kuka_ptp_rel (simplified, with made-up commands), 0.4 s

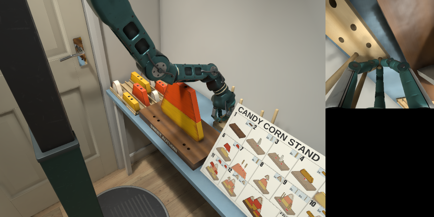R joints 1 21 52 -40 -50 -100, 540 -56 58, 12 5 -99, -53 85 -2, 6, tips 0 -11 151, 9 5 151, -10 6 151. Torso joints 827. Base. Camera -94 -629 780, 39 67 -63, 86 -51 -2

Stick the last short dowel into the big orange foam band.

PTP_REL {A1 -0.06, A2 -2.06, A3 9.00, A4 3.19, A5 -5.50, A6 -5.31}
GRIP(6.9)
SET_thumb({thumb_x 0.0, thumb_y -1.3, thumb_z 1.6})
SET_index({index_x 1.1, index_y 0.5, index_z 1.4})
SET_middle({middle_x -1.1, middle_y 0.5, middle_z 0.9})
